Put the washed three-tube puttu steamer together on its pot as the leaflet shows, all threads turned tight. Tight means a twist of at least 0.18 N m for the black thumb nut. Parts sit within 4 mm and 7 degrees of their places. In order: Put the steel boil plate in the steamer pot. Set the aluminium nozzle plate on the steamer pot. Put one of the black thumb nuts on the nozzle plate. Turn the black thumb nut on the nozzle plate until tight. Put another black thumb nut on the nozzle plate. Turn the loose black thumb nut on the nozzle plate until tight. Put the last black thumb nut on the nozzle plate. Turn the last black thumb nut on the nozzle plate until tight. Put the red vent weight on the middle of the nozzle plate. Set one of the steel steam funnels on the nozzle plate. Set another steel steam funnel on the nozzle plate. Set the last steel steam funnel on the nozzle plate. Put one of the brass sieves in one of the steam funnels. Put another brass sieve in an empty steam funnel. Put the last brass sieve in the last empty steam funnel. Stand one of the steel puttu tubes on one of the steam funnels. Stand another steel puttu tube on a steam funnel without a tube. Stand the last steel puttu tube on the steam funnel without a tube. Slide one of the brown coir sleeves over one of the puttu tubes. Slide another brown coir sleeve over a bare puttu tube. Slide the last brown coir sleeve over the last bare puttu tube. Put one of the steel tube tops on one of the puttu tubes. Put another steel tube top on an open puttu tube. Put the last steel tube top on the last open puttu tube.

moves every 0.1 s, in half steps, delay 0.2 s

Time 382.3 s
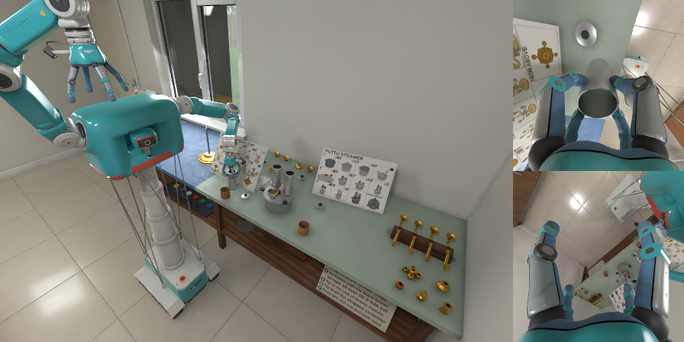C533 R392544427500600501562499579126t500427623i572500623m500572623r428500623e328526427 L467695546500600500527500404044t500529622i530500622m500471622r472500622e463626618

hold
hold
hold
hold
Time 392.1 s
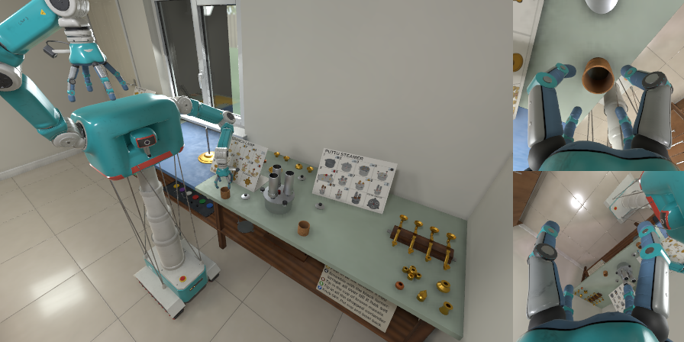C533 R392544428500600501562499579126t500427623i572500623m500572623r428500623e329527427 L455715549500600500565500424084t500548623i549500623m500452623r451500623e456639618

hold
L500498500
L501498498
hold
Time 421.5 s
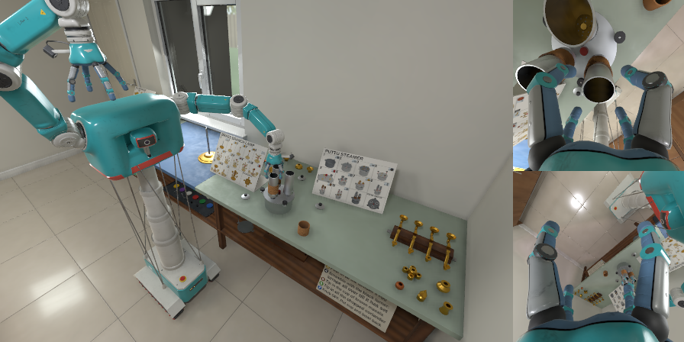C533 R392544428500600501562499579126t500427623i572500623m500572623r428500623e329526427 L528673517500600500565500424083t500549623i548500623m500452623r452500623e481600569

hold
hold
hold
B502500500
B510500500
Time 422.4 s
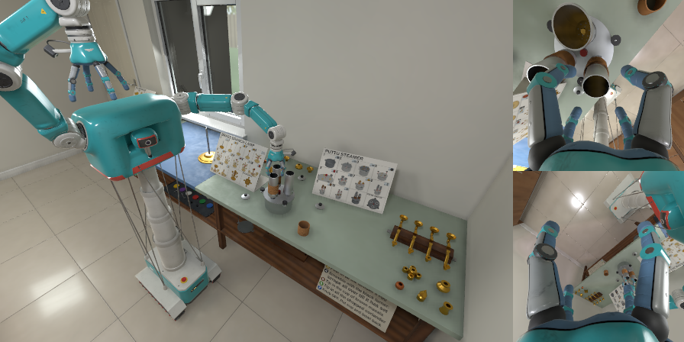C533 R394543426501600501562499579126t500427623i572500623m500572623r428500623e333526424 L530669515500600500565500424083t500549623i548500623m500452623r452500623e485597567

B554500500
B560500500
B564500500
B566500500
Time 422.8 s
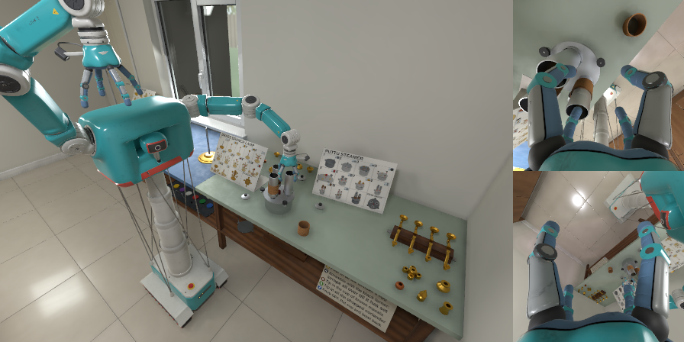C533 R411543413501600501562499579126t500427623i572500623m500572623r428500623e349526412 L547670502500600500565500424083t500549623i548500623m500452623r452500623e501597555

B567500500
B566500500
B563500500
B558500500
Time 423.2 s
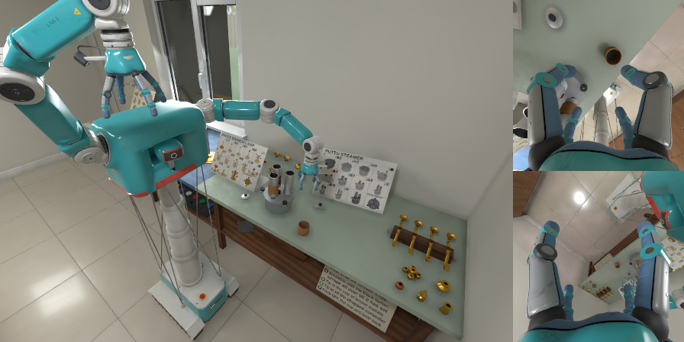C533 R434544395500600501562499579126t500427623i572500623m500572623r428500623e371526394 L570670484500600500565500424083t500549623i548500623m500452623r452500623e524597537

B552500500
B545500500
B535500500
B526500499
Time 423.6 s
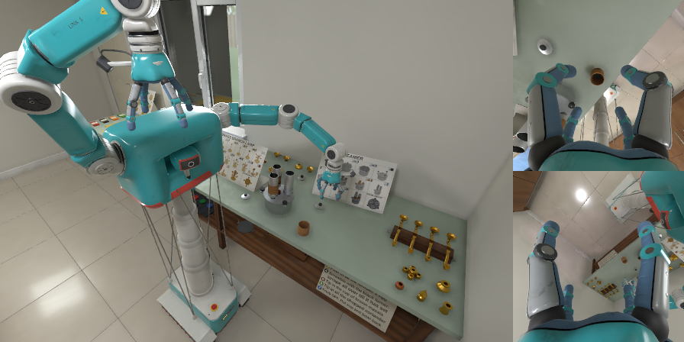C533 R454544379500600501562499579126t500427623i572500623m500572623r428500623e392526378 L590670468500600500565500424083t500549623i548500623m500452623r452500623e544597521

B516500499
hold
hold
L487504507 B500500500
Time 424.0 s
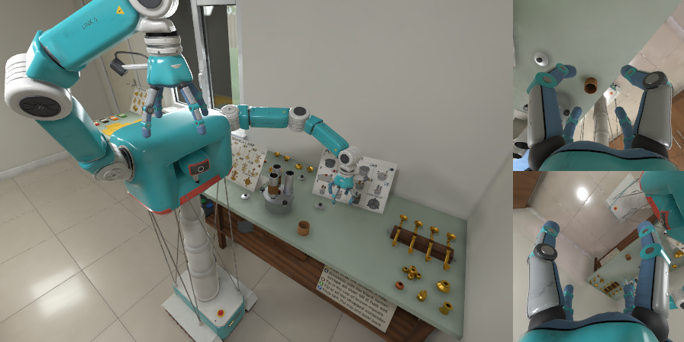C533 R464544372500600501562499579126t500427623i572500623m500572623r428500623e401526371 L599670461500600500565500424083t500549623i548500623m500452623r452500623e553597514

L480520507
L468538512
L454550518
L439564524
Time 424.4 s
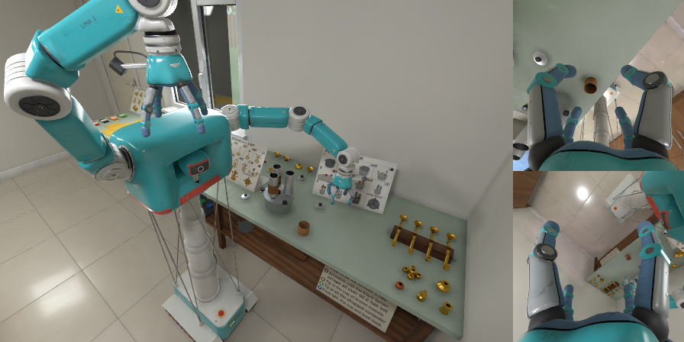C533 R463543372500600501562499579126t500427623i572500623m500572623r428500623e401526370 L597672462500600500565500424083t500549623i548500623m500452623r452500623e553597515

L431574527
L427582526
L429586526
L435584524
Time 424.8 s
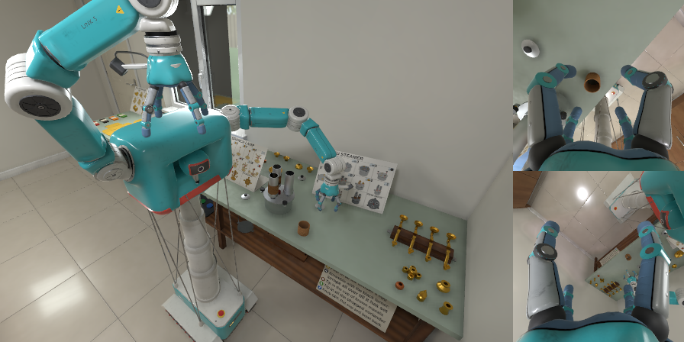C533 R463543372500600501562499579126t500427623i572500623m500572623r428500623e401526371 L585686466500600500565500424083t500549623i548500623m500452623r452500623e553601523

L440578522
L452566517
L467552512
L482536508
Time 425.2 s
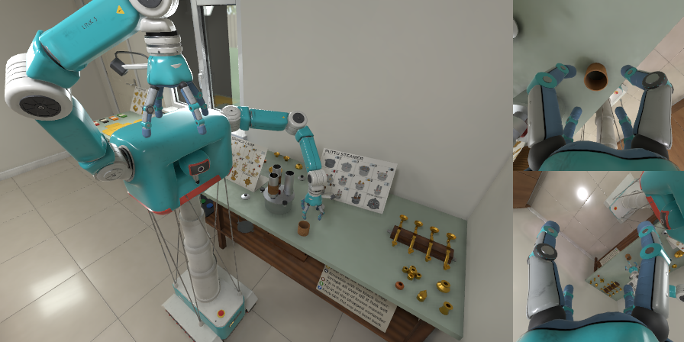C533 R463544372500600501562499579126t500427623i572500623m500572623r428500623e401526371 L571705472500600501565500424083t500549623i548500623m500452623r452500623e552608526

L491522504
L495510502
L499502502498500499500
hold
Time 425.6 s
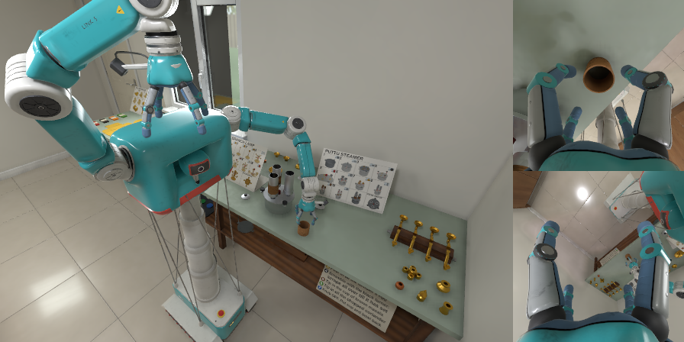C533 R463544372500600501562499579126t500427623i572500623m500572623r428500623e401526371 L566715473500600501565500424083t500549623i548500623m500452623r452500623e551614526

hold
hold
L500506500t500497500i496500500m500504500r504500500
L500516500499500502500t500490500i487500499m500514499r513500499
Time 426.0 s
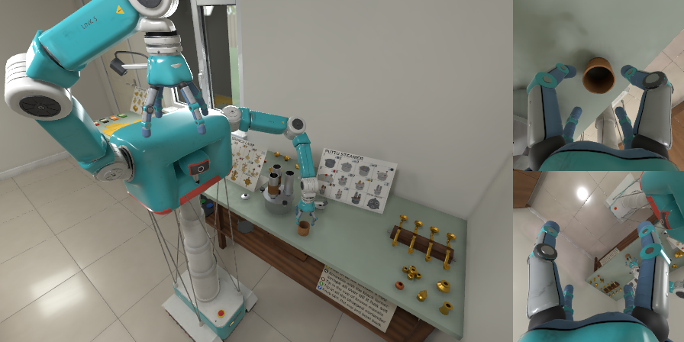C533 R463544372500600501562499579126t500427623i572500623m500572623r428500623e401526371 L566715473501600500565500424083t500549623i548500623m500452623r452500623e551614526

L499526502t500496500i494500500m500506500r506500500
L497534501t500501500i502500500m500498500r499500500e497522480
L497540501m500494501
L500538500
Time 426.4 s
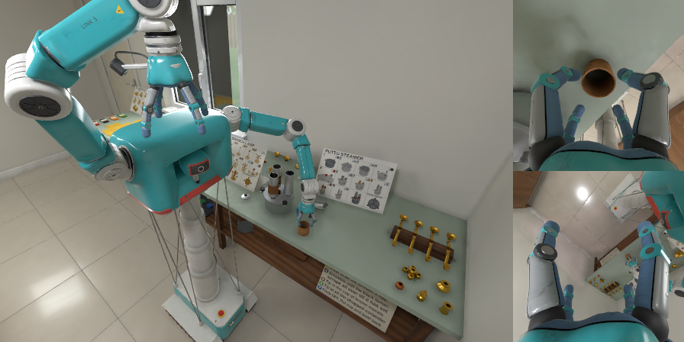C533 R463544372500600501562499579126t500427623i572500623m500572623r428500623e401526371 L566719473500600500565500424068t500542623i540500622m500460622r460500622e551617525

L499524502
hold
L500498500
hold
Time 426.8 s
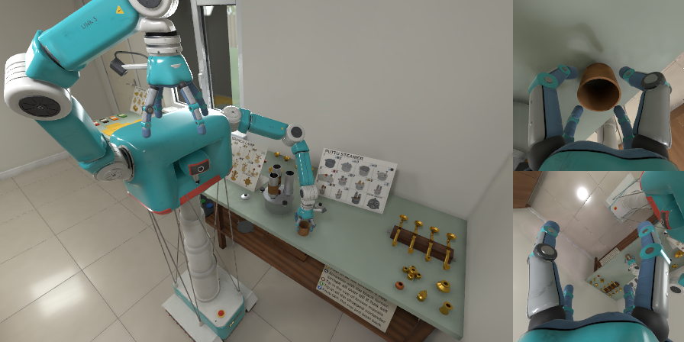C533 R463544372500600501562499579126t500427623i572500623m500572623r428500623e401526371 L566727473499600500565500424078t500546623i546500623m500455623r455500623e550622522

hold
L497498501t500496501i496500501m500504500r504500501
L497500501t500495501i495500501m500505500r505500501
Lt500495500i495500500r505500500
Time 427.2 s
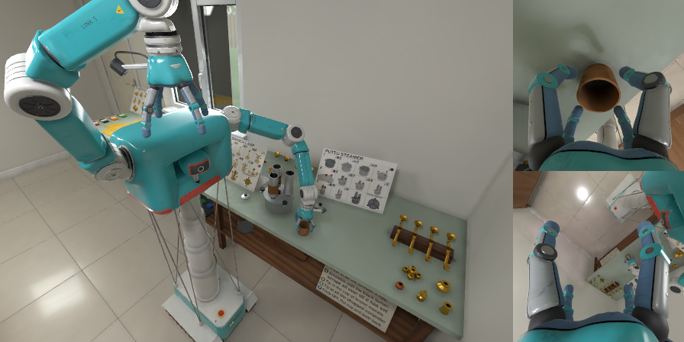C533 R463544372500600501562499579126t500427623i572500623m500572623r428500623e401526371 L566727473500600499565500424078t500546623i546500623m500455623r455500623e550622522

Lt500495500i495500500m500505500r505500500
Lt500495500i495500500m500505500r505500500
L500496500t500495500i495500500m500505500r505500500
Lt500494500i495500500m500505500r505500500
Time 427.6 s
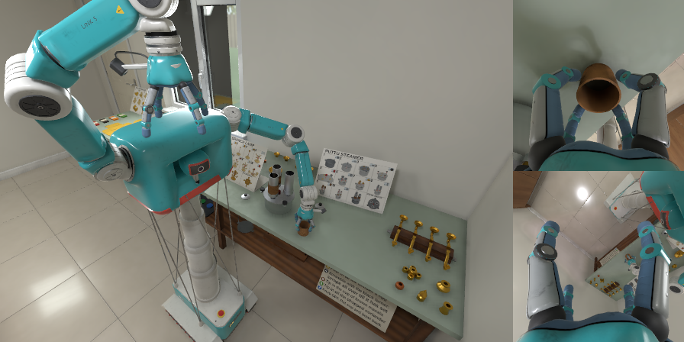C533 R463544372500600501562499579126t500427623i572500623m500572623r428500623e401526371 L566727473500600499565500424066t500539623i540500623m500460623r461500623e550622522

Lt500494500i495500500m500505500r505500500
Lt500494500i495500500m500506500r505500500
L499494502t500494498i492500498m500508498r508500498
L497482501t500483494i477500492m500524492r523500492
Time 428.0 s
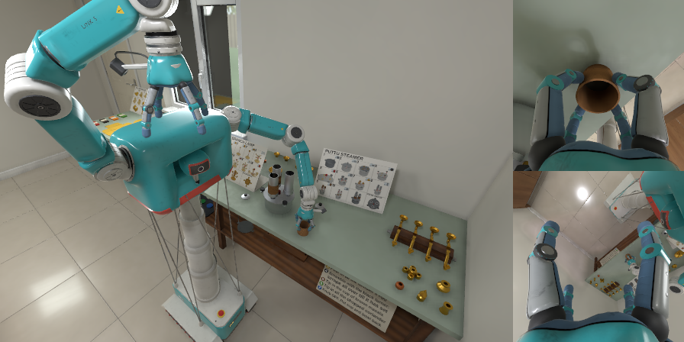C533 R463544372500600501562499579126t500427623i572500623m500572623r428500623e401526371 L566727473500600499565500424057t500534624i536500624m500464624r465500623e550622522

L497468501500502500500t500474488i464500482m500537482r536500482
L499444502500504500500t500471486i461500479m500540478r539500478
L499420502502506501500r538500479
L498398504500514500500m500539479
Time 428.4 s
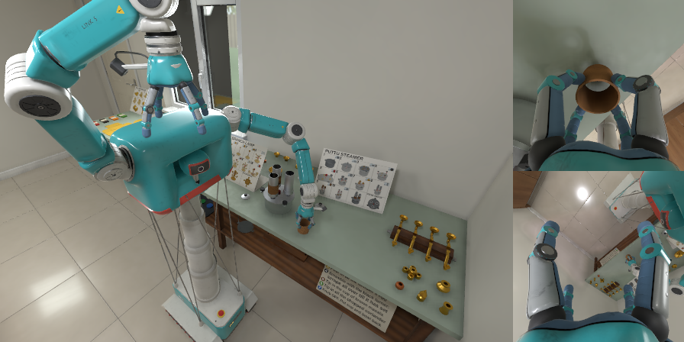C533 R463544372500600501562499579126t500427623i572500623m500572623r428500623e401526371 L566722473500600500564500423053t500532623i534500623m500466623r467500623e550619523

L495384509500524500500
L494380515500534500500
L492384519502540501500
L489392524502542501500
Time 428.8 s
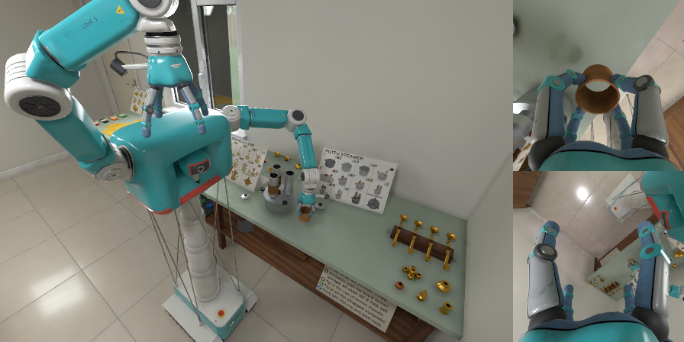C533 R463544372500600501562499579126t500427623i572500623m500572623r428500623e401526371 L565700475500600500553500415052t500532623i533500622m500466623r468500622e552605530

L489402528500542500500
L487410536500540500500e480446546
L484416543502540501500
L481426551502540501500
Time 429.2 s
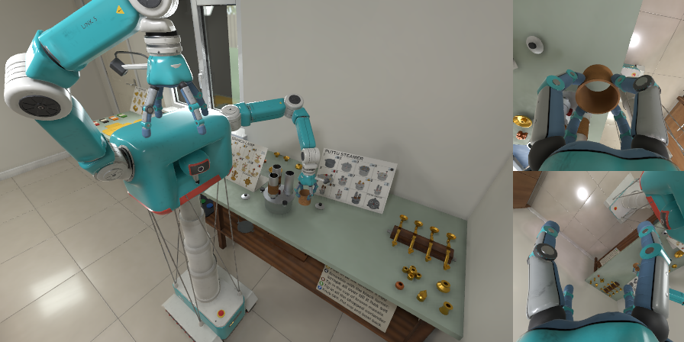C533 R463544372500600501562499579126t500427623i572500623m500572623r428500623e401526371 L563677480500600500524500403052t500532623i533500622m500466623r468500622e549591541

L479436559500538500500
L476448569500536500500
L474460574502532501500
L471470584502530501500
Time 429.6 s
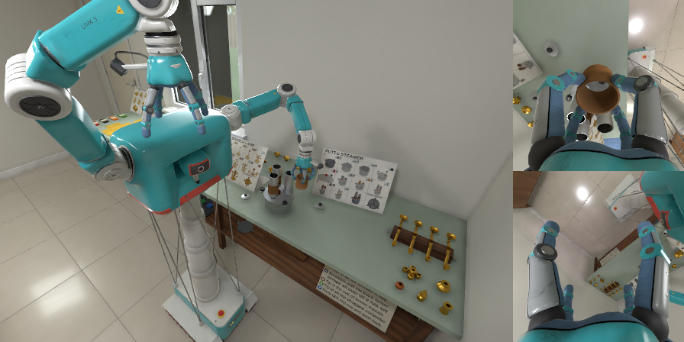C533 R463544372500600501562499579126t500427623i572500623m500572623r428500623e401526371 L559662492500600500494500400052t500532623i533500622m500466623r468500622e542581555

L468478594500528500500
L463484603500524500500
L463490603502516501500
L470502586502508501500
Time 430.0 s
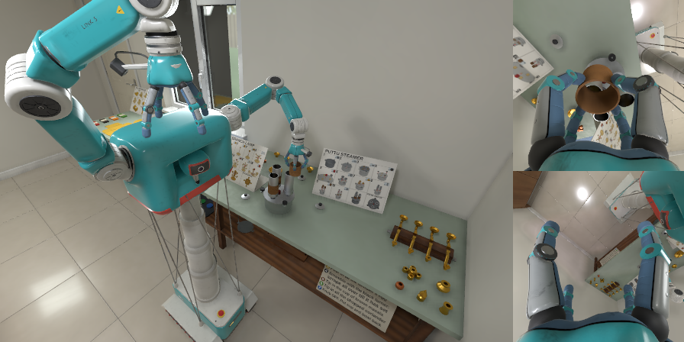C533 R463544372500600501562499579126t500427623i572500623m500572623r428500623e401526371 L553657511500600500472500404052t500532623i533500622m500466623r468500622e528576571

L478512563
L487516536
L495516518
L499510506
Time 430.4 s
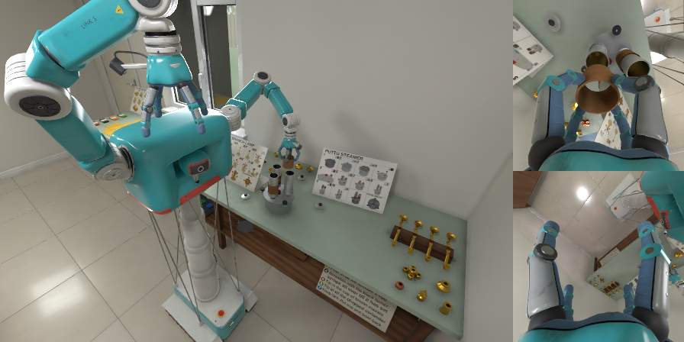C533 R463543372500600501562499579126t500427623i572500623m500572623r428500623e401526371 L546658528500600500467500406052t500532623i533500622m500466623r468500622e512573582

hold
hold
hold
L507500483
L515504467
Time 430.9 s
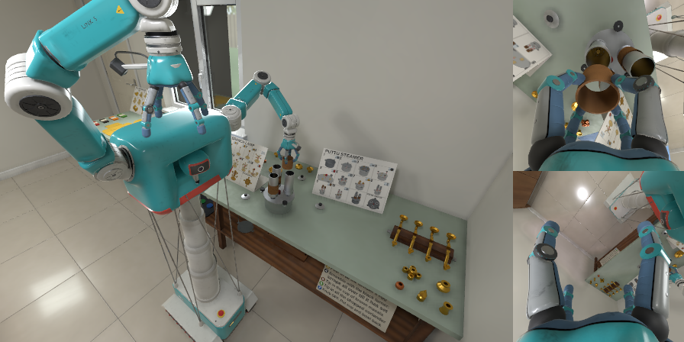C533 R463544372500600501562499579126t500427623i572500623m500572623r428500623e401526371 L546660529500600500467500406052t500532623i533500622m500466623r468500622e511573583

L515506467
L510508478
L504510488
L500512496
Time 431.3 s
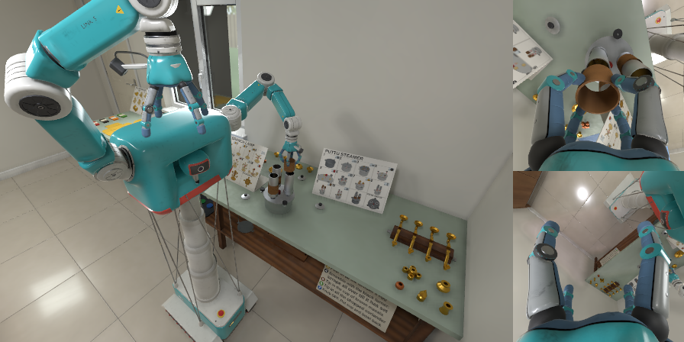C533 R463544372500600501562499579126t500427623i572500623m500572623r428500623e401526371 L549661524500600501467500406052t500532623i533500622m500466623r468500622e517574580

L500512500
L500510500
L500514500i462499480r538499480
L499516502
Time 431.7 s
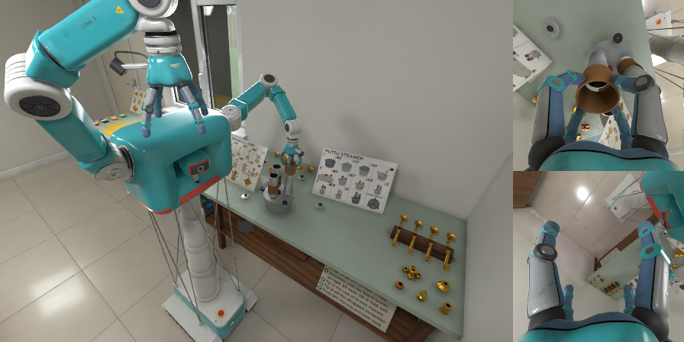C533 R463543372500600501562499579126t500427623i572500623m500572623r428500623e401526371 L549664523500600501467501406052t500532623i533500622m500466623r468500622e520575578

hold
L497500501
Li462499481r538499480
Li462499481r538499480
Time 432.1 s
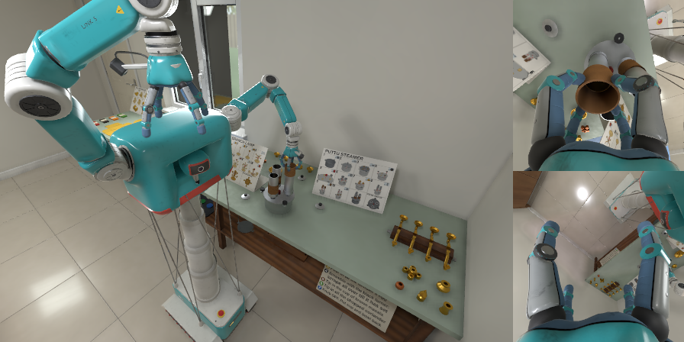C533 R463544372500600501562499579126t500427623i572500623m500572623r428500623e401526371 L549667523500600501467501406052t500532623i533500622m500466623r468500622e521576577

L500500500i462499481r538499480
L500518500i462499480r538499480
L500538500i462499481r538499480
L499546502i462499481r538499480
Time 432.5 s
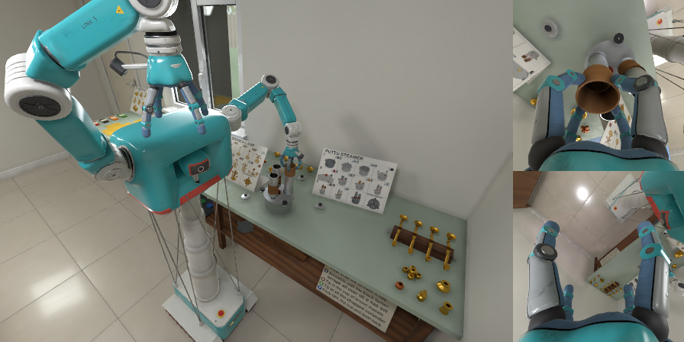C533 R463544372500600501562499579126t500427623i572500623m500572623r428500623e401526371 L549668522500600501467500406052t500532623i533500622m500466623r468500622e521576577

L499546502i462499481r538499480
L497546501i462499481r538499480
L497546501i462499481r538499480
L500544500i462499481r538499480e525516479
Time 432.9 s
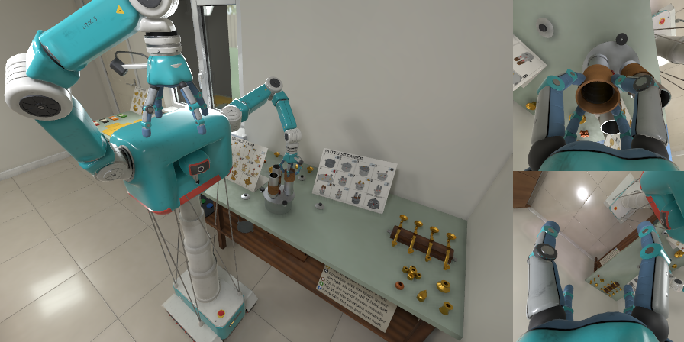C533 R463544372500600501562499579126t500427623i572500623m500572623r428500623e401526371 L549677523500600501467501406052t500532623i533500622m500466623r468500622e526579574

L500542500i462498481r538498480
L500538500i462498481r538498480
L497534501i462498481r538498480
L499522502i462498481r538498480
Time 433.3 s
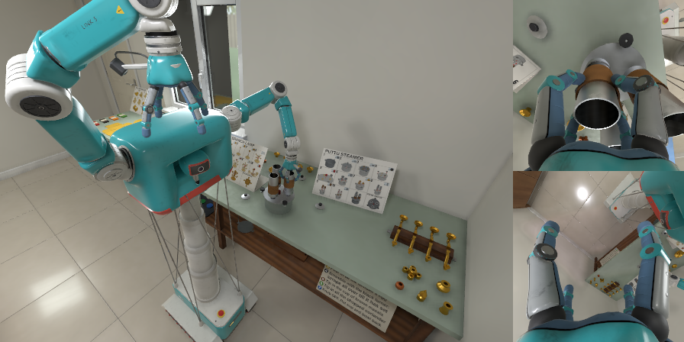C533 R463544372500600501562499579126t500427623i572500623m500572623r428500623e401527371 L550688522500600501467501406052t500532623i533500622m500466623r468500622e531583570

L499512502i462498481r538498480
L498504499i462498481r538498480
L497502501500502500500t500473487i462498481r538498480
L499502502i462498480r538498480
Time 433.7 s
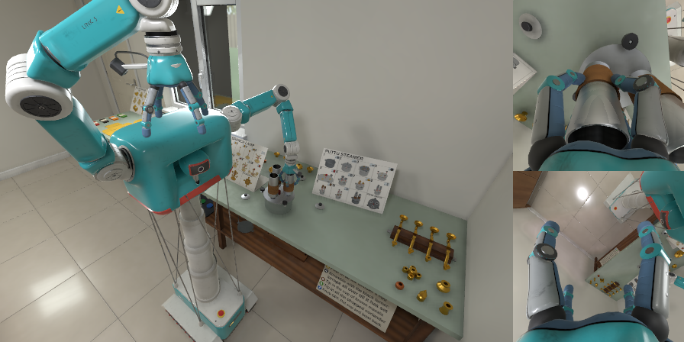C533 R463543372500600501562499579126t500427623i572500623m500572623r428500623e401527371 L550693523500600501467501406052t500532623i533500622m500466623r468500622e534586568

L499502502500500500500i462498481r538498480
Li462498481r538498480
Li462498481r538498480
Lt500479491i470498487m500531486r530498487
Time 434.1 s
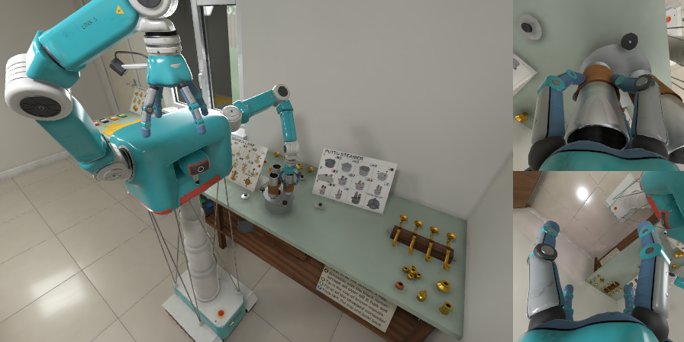C533 R463544372500600501562499579126t500427623i572500623m500572623r428500623e401527371 L549693522500600501466501406052t500532622i533500622m500466623r468500622e534586568

Lt500493498i489499497m500512497r511499497
Lt500501500i501500500m500499500r499500500
Lt500502500i502500500m500498500r498500500
Lt500503500i503500500m500497500r497500500
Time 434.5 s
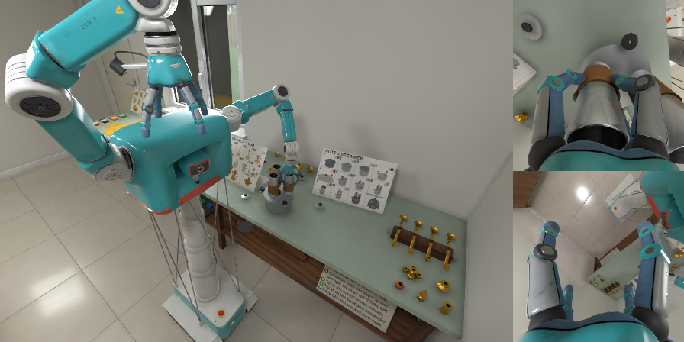C533 R463544372500600501562499579126t500427623i572500623m500572623r428500623e401527371 L549693522500600501467501406053t500532622i534500623m500466623r467500623e534586568

Lt500504500i503500500m500497500r497500500
Lt500512500i512500500m500489500r489500500
Li509500500m500491500
hold
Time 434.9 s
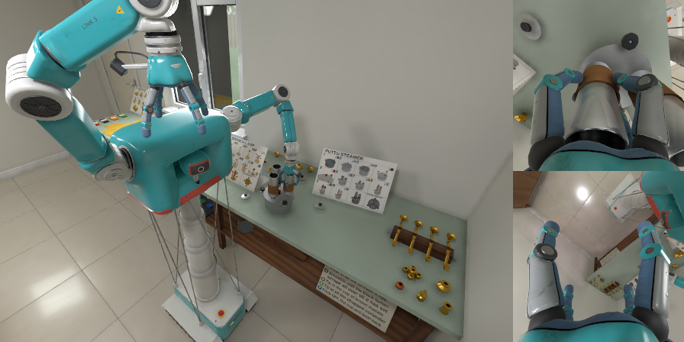C533 R463544372500600501562499579126t500427623i572500623m500572623r428500623e401527371 L549694522500600501466501406060t500536623i537500623m500462623r464500623e534586568

Lr496500500
hold
hold
L500496500
